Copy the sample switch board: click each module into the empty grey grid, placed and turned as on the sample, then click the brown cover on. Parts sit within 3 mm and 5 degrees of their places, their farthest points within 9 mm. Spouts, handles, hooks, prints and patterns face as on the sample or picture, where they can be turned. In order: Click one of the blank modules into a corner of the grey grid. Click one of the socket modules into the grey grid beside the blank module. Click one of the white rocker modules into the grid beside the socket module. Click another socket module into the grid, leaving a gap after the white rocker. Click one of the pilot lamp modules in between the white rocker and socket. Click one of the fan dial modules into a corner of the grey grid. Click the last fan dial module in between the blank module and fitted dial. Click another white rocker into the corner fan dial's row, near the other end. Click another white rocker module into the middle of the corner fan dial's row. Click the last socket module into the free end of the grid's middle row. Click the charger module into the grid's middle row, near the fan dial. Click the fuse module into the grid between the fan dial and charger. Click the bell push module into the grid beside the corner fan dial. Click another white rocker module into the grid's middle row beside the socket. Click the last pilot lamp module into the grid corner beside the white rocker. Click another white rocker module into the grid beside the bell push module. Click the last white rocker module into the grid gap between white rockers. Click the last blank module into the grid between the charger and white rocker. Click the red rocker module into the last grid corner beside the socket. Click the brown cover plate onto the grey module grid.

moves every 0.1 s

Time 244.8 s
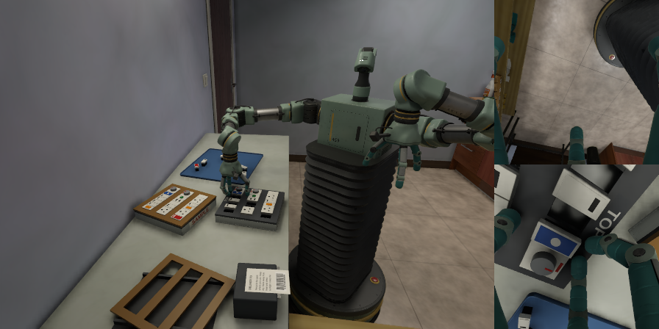C525 R479653501501600498403502524052t500433646i513511645m486511646e484591573 L604594430500600500431500572142t500582647i571459647m429459647e667560410

Rt500516500
Rt500510500m502498500
Rt500502500i499498500m501498500
Rt500497500
Rt500496500
Rm501498500
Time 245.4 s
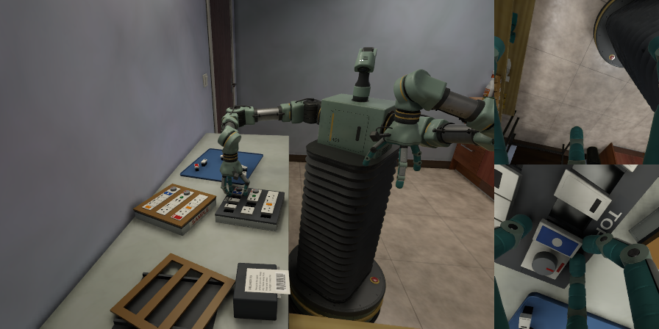C525 R480653501501600498403502524042t500442646i512508646m488508646e484591573 L604594430500600500431500572142t500582647i571459647m429459647e667560410

hold
Rm502497500
R501497501i499498500m502497500
R499493501i499498501m502497500
R500488501i499497501
R501485500m501497498
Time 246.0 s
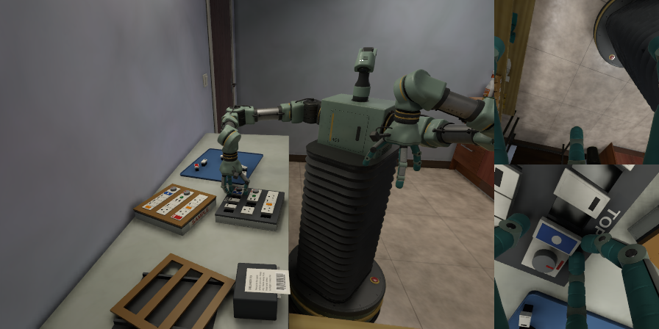C525 R479652501501600498403502524040t500441646i511507647m489506647e484590573 L604594430500600500431500572142t500582647i571459647m429459647e667560410

R505487499501500500500i500500499m500499498
R510491497502501501500m499501499
R512495497
Rm499502501
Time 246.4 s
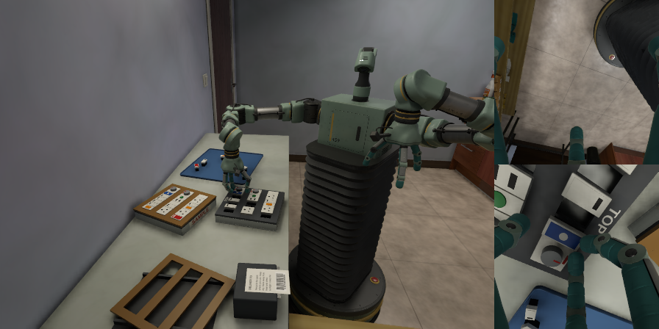C525 R481649501500600499403501524040t500441646i511506646m489506645e484588571 L604594430500600500431500572142t500582647i571459647m429459647e667560410

Rm499501501
Rt500501500
R502499501
hold
Rt500513500i496498500m505497500
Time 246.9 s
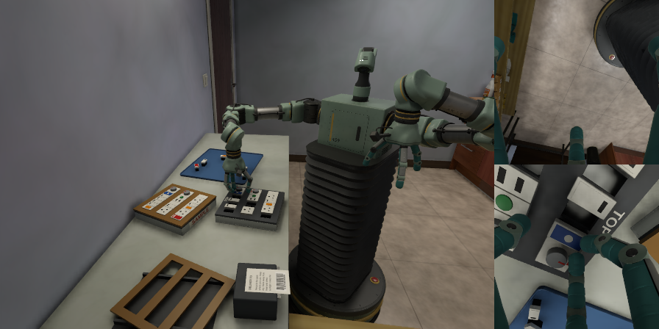C525 R483649500500600500403500525040t500442646i511506646m488507646e484588571 L604594430500600500431500572142t500582647i571459647m429459647e667560410

Rt500518501
Rt500517501i496498500m504498500
Rt500515501
Rt500515500
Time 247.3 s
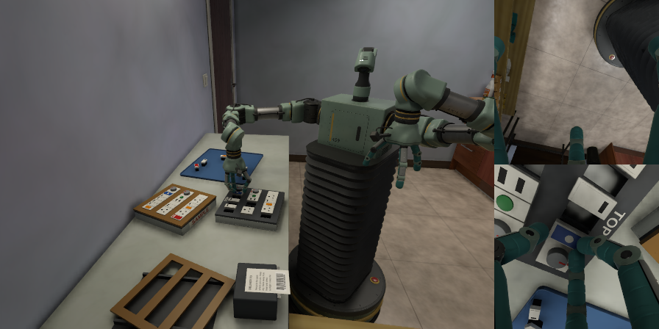C525 R483649500500600500403500525021t500462648i508504646m493504647e484588571 L604594430500600500431500572142t500582647i571459647m429459647e667560410

Rt500513499
hold
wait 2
Rt500501500
hold
